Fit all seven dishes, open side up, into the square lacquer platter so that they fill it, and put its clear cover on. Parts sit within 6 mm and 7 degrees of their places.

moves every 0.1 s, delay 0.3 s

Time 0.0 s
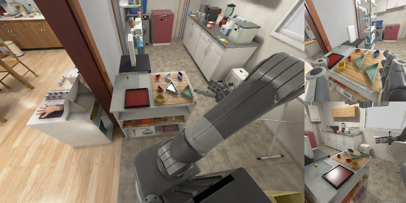C552 R593637389441518579580519556152t500408676i530590678m500590678r470590678e578548305

hold
B503500495
B509500483
B518499466
B527499451
R501500500 B533498442
B536498435
B536498433
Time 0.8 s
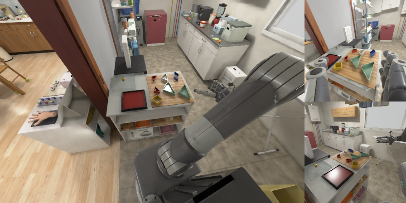C552 R593637389441518579581519556152t500408676i530590678m500590678r470590678e578548305

R501500500 B535498436
B531498443
R500500500 B524499456
B516499472
R499500499 B507500487
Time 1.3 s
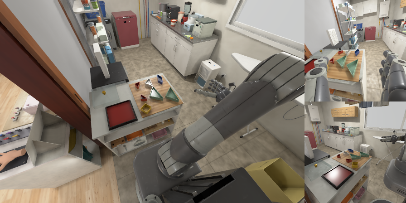C552 R593637388441518578580519556152t500408676i530590678m500590678r470590678e578548304

R498500500
hold
hold
hold
Ri500502499r500502499
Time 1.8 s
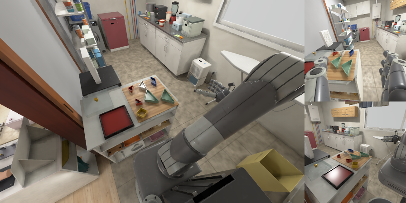C552 R593637389441518579580519556152t500408676i530590678m500590678r470590678e578548305

Ri500510495r500510495
Ri500520490r500520490
Ri500523487r500523487
Ri500524484r500524484
hold
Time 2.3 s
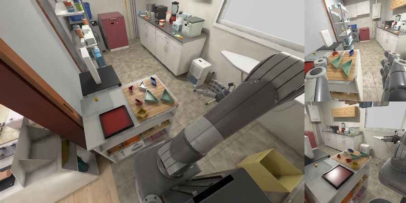C552 R593637389441518579580519556152t500408676i530600674m500590678r470600674e578548305

Ri500510492r500510492
hold
hold
R496496504499500499500t500508500m500493500
R491493509498501499500t500512500m500488500
